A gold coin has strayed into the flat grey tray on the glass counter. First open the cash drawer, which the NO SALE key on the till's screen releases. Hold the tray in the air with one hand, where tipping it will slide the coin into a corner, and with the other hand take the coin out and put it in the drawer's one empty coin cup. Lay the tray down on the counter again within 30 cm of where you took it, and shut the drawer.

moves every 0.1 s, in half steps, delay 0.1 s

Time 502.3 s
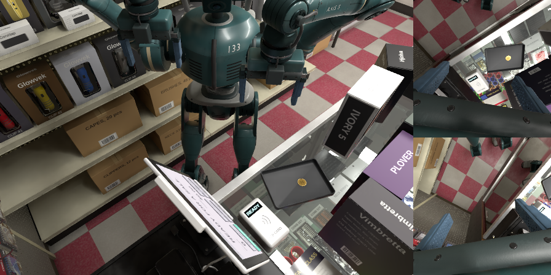C552 R466606391500600501599500488110e412574438 L535617368500600500599500488110e593577411

hold
R500494500 L500494500
R500482500e500482500 L500480500e500482500
R500468500e500464500 L500468500e500464500
R500464500e497460500 L500464500e502460499
R500472500e497470500 L500474500e502470499
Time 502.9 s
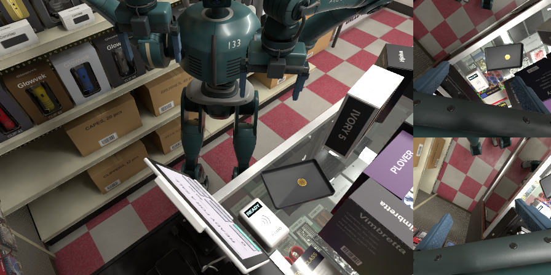C552 R466601391500600501599500488110e412570438 L535612368500600500599500488110e593574411

L500488500
hold
hold
hold
hold
R506504491496500501460 L500510500500506500460
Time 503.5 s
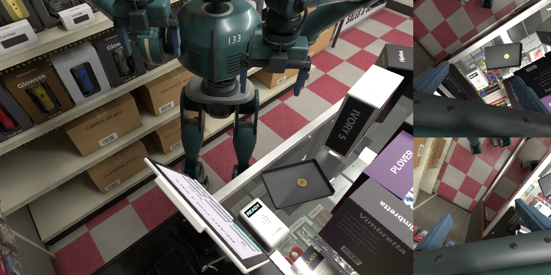C552 R466598391500600501599500488110e412566438 L535609368500600500599500488110e594570411

R514512478494502502460e504506482 L502520499500512500460e512518486
R525522462488504504460e509508469 L506536498500520500460e521530475
R535530445482504503460e521504470 L508552494500528500460
R544536434476504505460 L510562493500534500460
R547538429475506506460 L509564496500534500460
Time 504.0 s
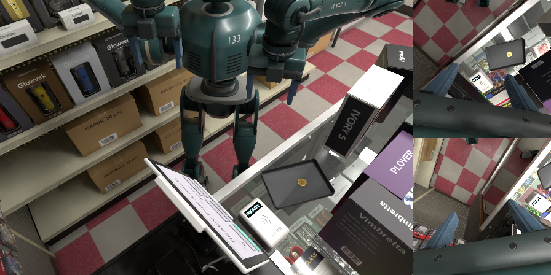C552 R471603384498600492599501486083e415567433 L536617368500600500597500474078e597575407

R548540426474506504460 L510564497500536500461
R548540423474506504460 L509564496500536500500
R547540424474506504460e550496474 L508562494500536500500e518526487
R547538424474506504460e556496475 L509564496500536500500e516524488
R546536427474506504462e557500473 L510564497500536500500e516528488
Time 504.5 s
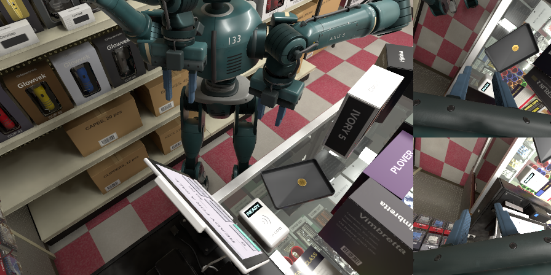C552 R484613364492595469598502481038e427566425 L538634367500600500583500444033e603583403

R546536427474506504500e559504472 L509564496500534500500e515530487
R545538426474506504500e562508473 L508564494500536500500e514530485
R545538426474506504500 L509566496500536500500e512532486
R546536427474506504500 L509564496500536500500e513532488
R542536428474506504500 L508564497500534500500e511530487
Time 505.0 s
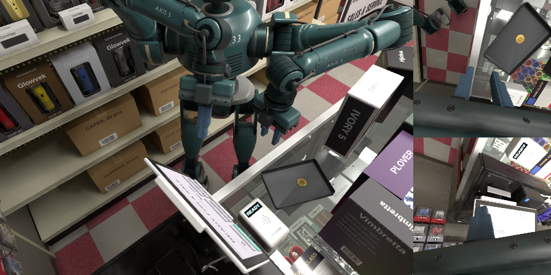C552 R496624344486585449597501475000e444568417 L541652366500600500559500420030e607591399

R524534434478504504500 L508570497500534500500e509532486
R505532442485502503500 L508578497500532500500e508534484
R486528453491502501500 L506582495498528501500e507534485
R476524463 L506580498498522501500e501532484
R475516476 L504560499500516500500
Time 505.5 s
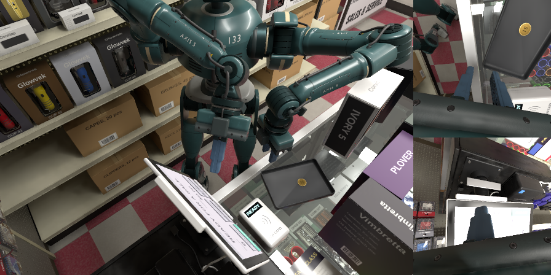C552 R501633328481575436596500472000e455574410 L543672365500600500532500405030e609600395

R482510486 L502540499500510500500
L502518499
L500506500
R500500500
hold
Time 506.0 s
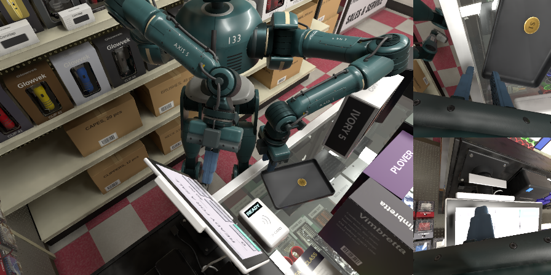C552 R497636324481574436596500472000e453575408 L543681364500600500524500403030e609604393

hold
R499502498
R496504498
R495506496
R495506496e491510491
R495506496e487512489
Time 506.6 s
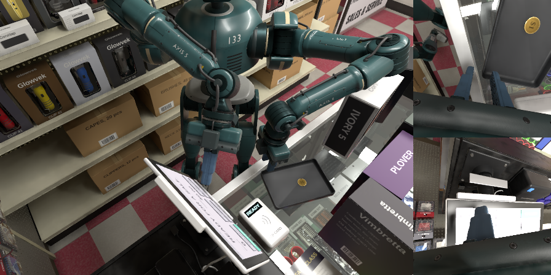C552 R497637324481574436596500472000e452576407 L543681364500600500524500403030e609605393

R495504496e487512489
R494504495
R494504495
R494504495
R494504495
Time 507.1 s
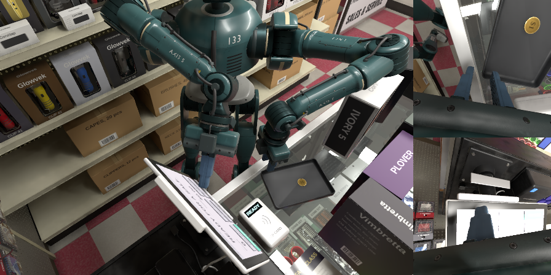C552 R495638323481575436596500472000e450578406 L543681364500600500524500403030e609605393

R493504493
R499500498
hold
hold
hold
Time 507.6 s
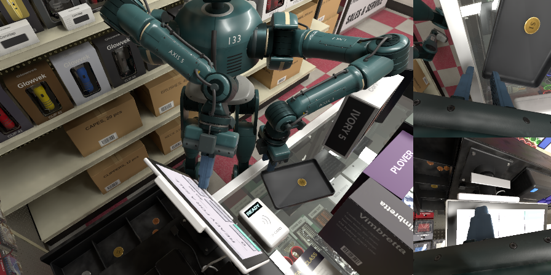C552 R495638323481575436596500472000e450578406 L543681364500600500524500403030e609605393

hold
hold
R510494507
R522484521
R534476530
R539474534
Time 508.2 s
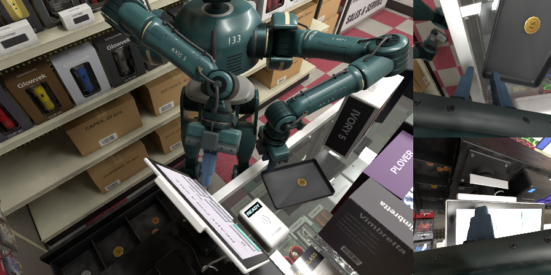C552 R497636324481575436596500472000e451577407 L543681364500600500524500403030e609605393

R525484521
hold
hold
hold
hold
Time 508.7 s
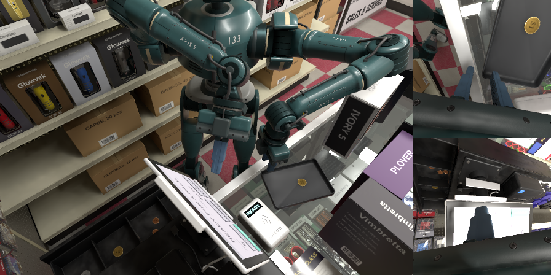C552 R502633329481574436596500472000e454575408 L543681364500600500524500403030e609605393

L499524496
R500500500 L499548491
L500548493
L500534497
L500518500
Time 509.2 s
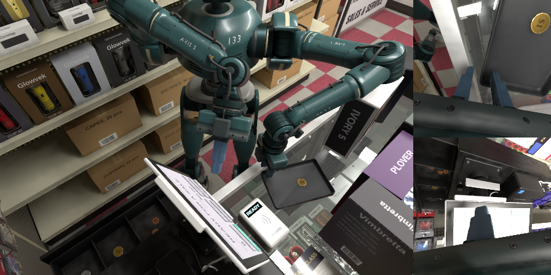C552 R502633329481574436596500472000e454576408 L543690363500600500524500403030e608608390

hold
hold
L500500500500500500470
hold
hold
hold
